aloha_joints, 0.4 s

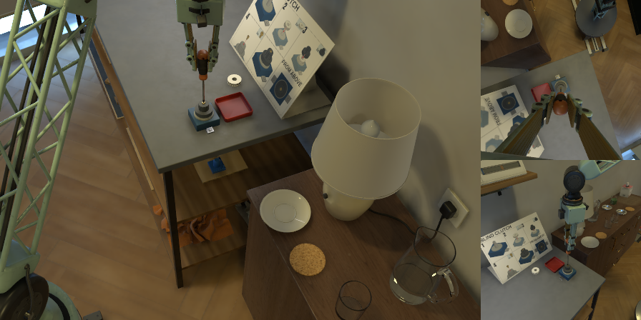R joints -42 36 90 1 53 -21, 645 560 251, 1 2 -100, -89 46 0, 32. Torso joints 146. Camera 251 -539 1266, 27 56 -78, 92 -39 4
[-0.734, 0.623, 1.569, 0.014, 0.925, -0.365, 0.18, 0.146]

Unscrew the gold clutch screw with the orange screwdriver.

[-0.727, 0.635, 1.553, 0.027, 0.943, -1.034, 0.00, 0.146]
